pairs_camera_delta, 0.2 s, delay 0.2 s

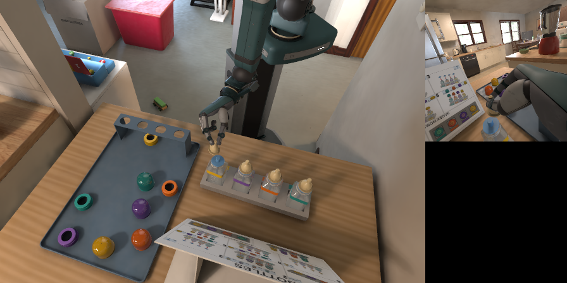R 6 -2 758, 5 100 -5, -96 4 -26, 0, tips 15 36 124, 16 55 125, 7 45 63. Base. Camera 812, 2 -60 -80

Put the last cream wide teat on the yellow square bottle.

position x=+11 y=+19 z=+4 rotation rx=+0.0 ry=-0.9 rz=-1.2 thumb thumb_x=+1 thumb_y=+9 thumb_z=-3 index index_x=+1 index_y=-8 index_z=-3 middle middle_x=+0 middle_y=+0 middle_z=+0 | base forward=+0 left=+0 turn_left=+0.0
